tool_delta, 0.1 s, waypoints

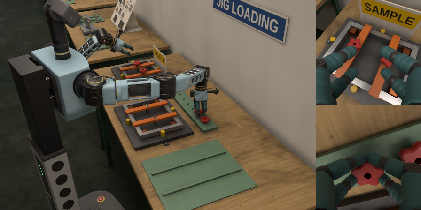R 177 929 1389, 0 100 0, 5 0 -100, 0, tips 19 -9 126, 19 7 125, -19 21 131, -19 -22 131. L -213 760 1817, 53 65 55, 72 0 -69, 31, tips 19 24 131, 19 -24 131, -19 -24 131, -19 27 131. Base. Camera 966, -2 54 84, 100 4 0

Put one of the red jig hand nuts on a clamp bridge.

R499500497500500499500t500503499i500495498m500476490r500525490 L500500500500500500501i500499500r500500501 B501500499
